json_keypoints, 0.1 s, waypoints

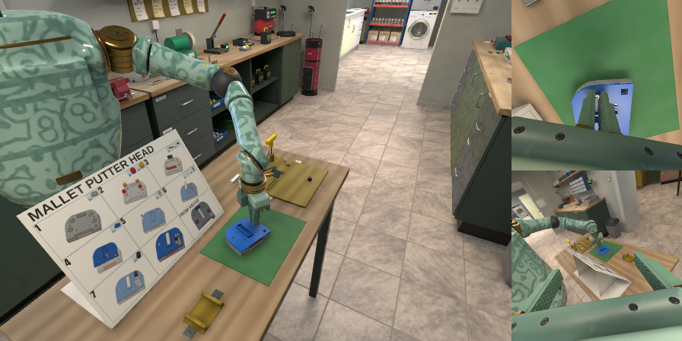R 347 -283 432, 23 94 -26, 95 -28 -14, 110. L 462 376 34, 0 0 -100, 97 -25 0, 7. Base. Camera 939 -11 622, -64 53 -56, 65 76 -1
{"right": {"points": [319.5, -395.5, 463.5, 285.6, -265.2, 441.0, 409.2, -301.1, 422.7]}, "left": {"points": [462.3, 375.8, 154.0, 475.3, 372.7, 34.0, 449.5, 379.3, 34.0]}, "base": [0.0, 0.0, 0.000]}

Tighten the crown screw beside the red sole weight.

{"right": {"points": [319.5, -395.5, 463.0, 285.5, -265.2, 440.5, 409.1, -301.0, 422.2]}, "left": {"points": [462.7, 376.0, 154.0, 472.4, 366.9, 34.0, 453.1, 385.3, 34.0]}, "base": [0.0, -0.2, 0.000]}
